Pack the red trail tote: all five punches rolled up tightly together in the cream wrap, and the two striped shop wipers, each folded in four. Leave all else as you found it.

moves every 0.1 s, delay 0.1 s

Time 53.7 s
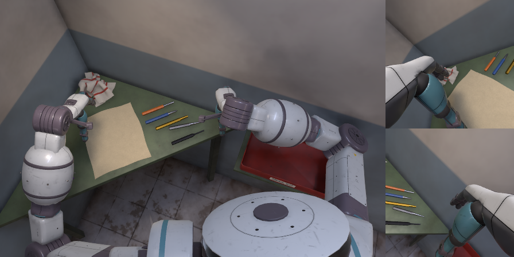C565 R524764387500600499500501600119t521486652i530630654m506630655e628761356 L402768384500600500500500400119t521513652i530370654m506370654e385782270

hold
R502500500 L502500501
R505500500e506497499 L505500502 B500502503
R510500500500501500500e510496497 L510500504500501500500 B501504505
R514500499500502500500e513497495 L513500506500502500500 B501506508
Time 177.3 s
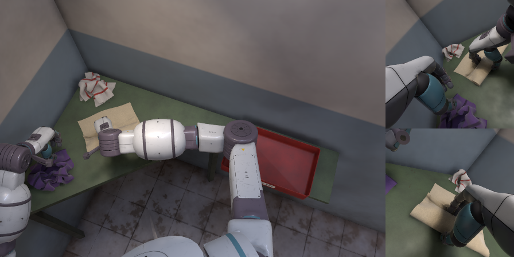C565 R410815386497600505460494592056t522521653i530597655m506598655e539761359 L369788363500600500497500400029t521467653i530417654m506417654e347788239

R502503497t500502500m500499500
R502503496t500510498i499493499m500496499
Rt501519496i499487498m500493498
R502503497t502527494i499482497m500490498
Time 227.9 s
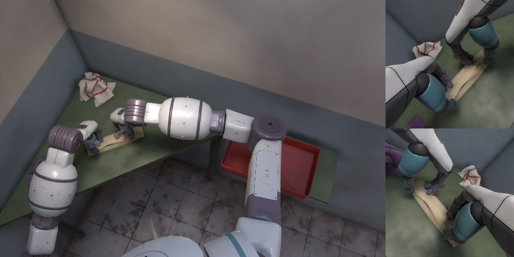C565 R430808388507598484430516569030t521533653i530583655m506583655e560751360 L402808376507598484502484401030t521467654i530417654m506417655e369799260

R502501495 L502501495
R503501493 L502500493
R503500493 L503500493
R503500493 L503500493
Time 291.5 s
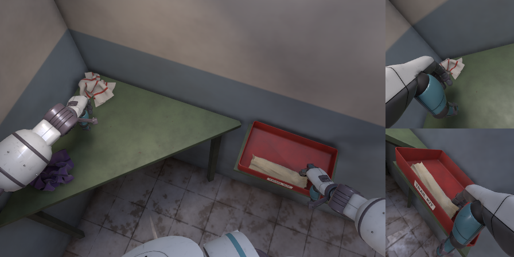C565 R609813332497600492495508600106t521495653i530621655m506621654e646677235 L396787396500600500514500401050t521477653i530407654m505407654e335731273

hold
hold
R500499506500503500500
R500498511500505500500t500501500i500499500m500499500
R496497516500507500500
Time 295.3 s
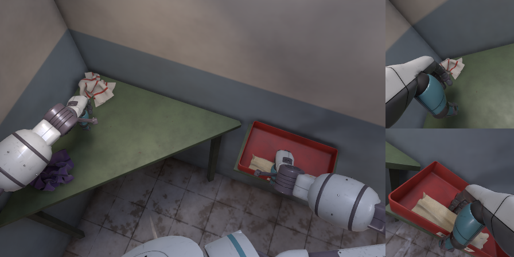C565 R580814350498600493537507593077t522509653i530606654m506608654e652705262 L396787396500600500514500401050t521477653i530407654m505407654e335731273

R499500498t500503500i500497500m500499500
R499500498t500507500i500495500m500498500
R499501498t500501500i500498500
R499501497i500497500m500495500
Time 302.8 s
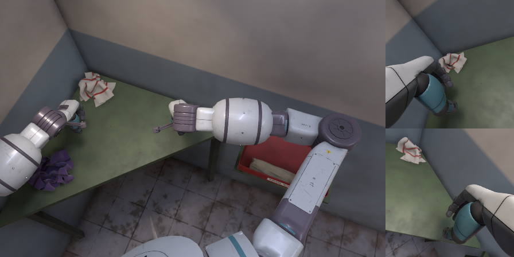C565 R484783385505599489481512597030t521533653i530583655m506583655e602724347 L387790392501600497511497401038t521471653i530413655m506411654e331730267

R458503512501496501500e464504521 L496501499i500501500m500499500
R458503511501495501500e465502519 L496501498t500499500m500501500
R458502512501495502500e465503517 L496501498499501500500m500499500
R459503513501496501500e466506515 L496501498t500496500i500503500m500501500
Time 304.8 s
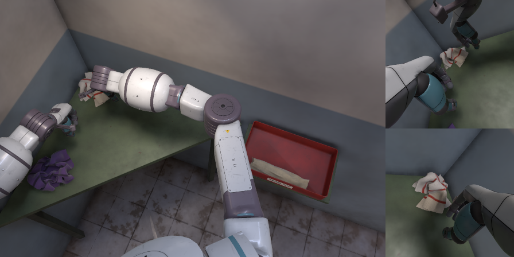C565 R413801432516598492466513593030t521533653i530583655m506583655e521732368 L380793389503600494509493401030t521467653i530417655m506417654e329731262

hold
hold
hold
R499504501
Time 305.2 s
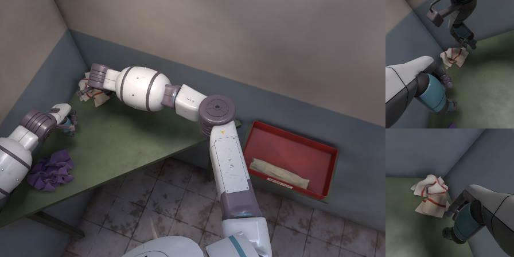C565 R411802434516598493466513593030t521533653i530583655m506583655e518733367 L380792389503600494509494401031t521468653i530417654m506417654e329731262

R497507502
R496512502
R496514503
R496516503
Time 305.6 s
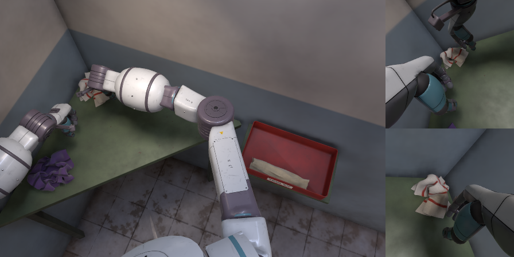C565 R410804435516598493466513593030t521533653i530583655m506583655e517734367 L380793389503600494509493401031t521468653i530417654m506417654e329731262

R495516503
R496513502
R497509502
R499506501
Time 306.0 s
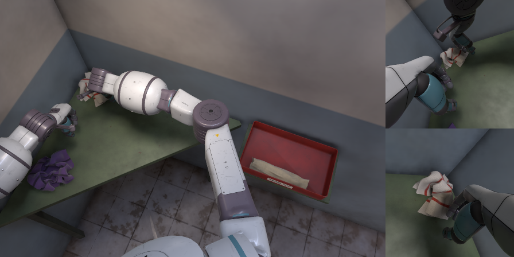C565 R409811436516598492466513593030t521533653i530583655m506583655e513738366 L380793389503600494509493401031t521468653i530417654m506417654e329731262

R500506500
R500507500
R500508500e499500500
R500507500
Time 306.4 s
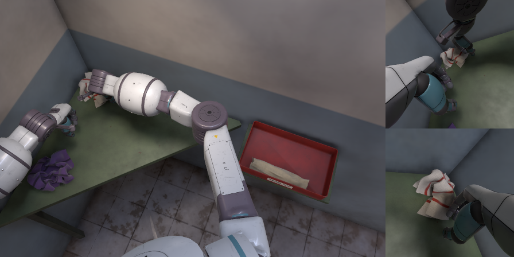C565 R408813436516598493466512593030t521533653i530583655m506583655e513739365 L380792389503600494509494401031t521468653i530417654m506417654e329731262

R500505500
hold
hold
Ri501502500
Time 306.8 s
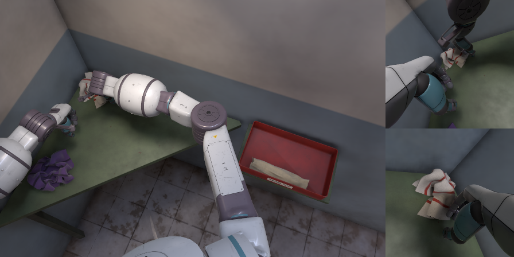C565 R408814436516599493466512593030t521533653i529582654m506583655e512739365 L380792389503600494509494401031t521468653i530417654m506417654e329731262

hold
R501504499
R503504497499499500500
R506504495499498500500i500502501
R510504492i500502501
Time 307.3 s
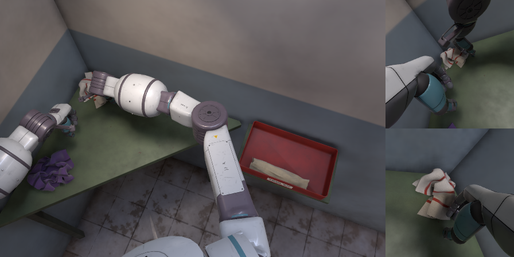C565 R409814436515599493466512593030t521533653i530583654m506583655e515739366 L380792389503600494509494401031t521468653i530417654m506417654e329731262

R513504489499498499500
R514504487499497499500
R514504488499497500500
R514504488499497500500
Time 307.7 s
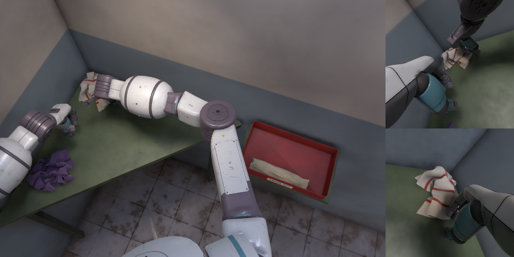C565 R413814432516599494463511592030t521533653i530584655m506583655e521739366 L380792389503600494509494401031t521468653i530417654m506417654e329731262

R514504488
R514503488498497499500
R514503488498497499500i499500500e518497501
R515503488499497499500
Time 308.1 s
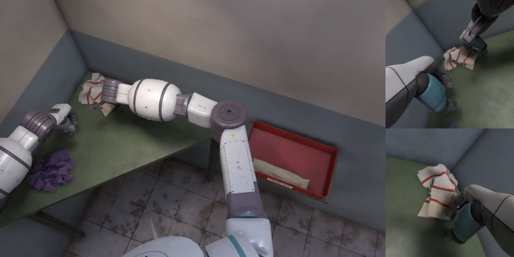C565 R418814427515599495459511591030t521533653i530584655m506583655e529740367 L380792389503600494509494401031t521468653i530417654m506417654e329731262

R514503487499497500500
R514503487498497500500i501500500
R513503487498497500500
R513503488498496500500i501500500
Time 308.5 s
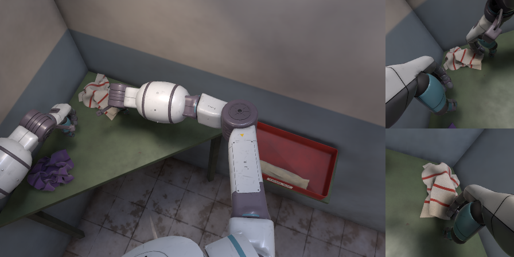C565 R424814422515599495455511589030t521533653i529584655m506583655e538739367 L380792389503600494509494401031t521468653i530417654m506417654e329731262

R513503488498496500500
R514503487498496500500i500500501
R513503487498496500500e517497498
R513503487498496500500
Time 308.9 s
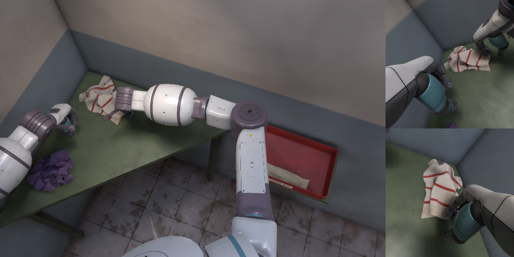C565 R429814417514599495450512586030t521533653i530583655m506583655e545740366 L380792389503600494509494401031t521468653i530417654m506417654e329731262

R513503487498496500500
R513504486498496500500
R513504487498496500500
R514504487498496500500i500500499
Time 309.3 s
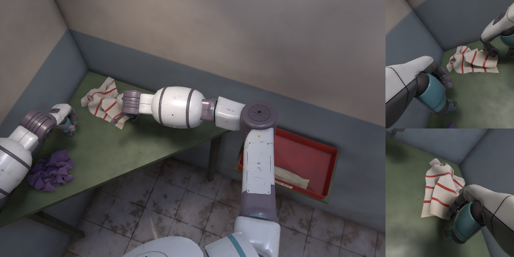C565 R434814412514599495445512583030t521533653i530583655m506583655e553739365 L380793389503600494509494401031t521468653i530417654m506417654e329730262

R513504487498496500500
R511503490498497499500
R508503492499497499500
Ri500501501
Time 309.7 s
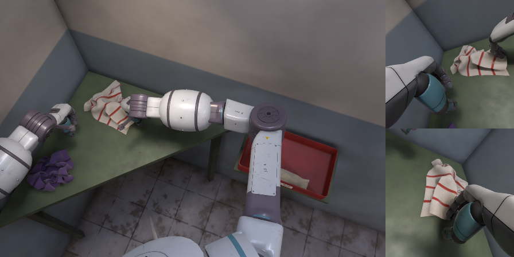C565 R438815407513599494441513580030t521533653i530582654m506583655e559739364 L380792389503600494509494401031t521468653i530417654m506417654e329730262

hold
R501503500i500502501
hold
hold
R501503500499499500500 L506502499
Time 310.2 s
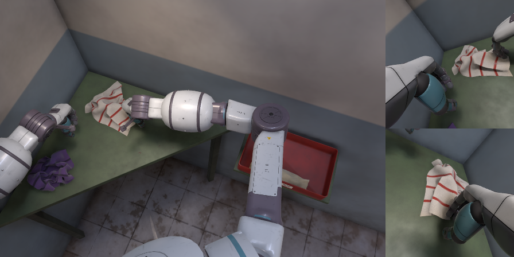C565 R439815406513599494440513579030t521533653i530582655m506583655e561739363 L380792389503600494509494401031t521468653i530417654m506417654e329730262

R501503501498497500500 L514504498499501500500
R502503501498496501500 L523507497499502500500
R502503502498495502500i500502500e505497500 L529509496499502500500
R502503502498494502500 L532511495499502499500e505504509
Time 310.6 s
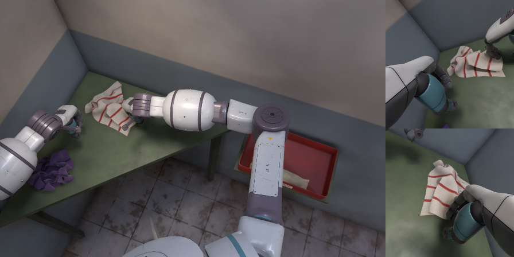C565 R440815407512599493436513576030t521533653i530583655m506583655e562739363 L386794388503600493507493401031t521468653i530417654m506417654e330731264

R502503502498493502500 L532511495499502499500
R502503502497493502500i500503501 L531509495499503499500
R502503501497493502500 L531511495499503499500
R502503501497494502500 L532512497499503500500
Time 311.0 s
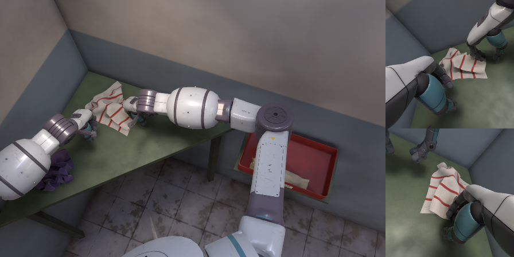C565 R440815407509599491429513569030t521533653i530583654m506583655e564738363 L399798385504600491504491400031t521468653i530417654m506417654e332734268

R502503501498494502500 L531513499499502500500
R502503502498495501500 L530515502499502500500e512506516
R501503501498496501500 L529517504500502500500
L529517506500503501500
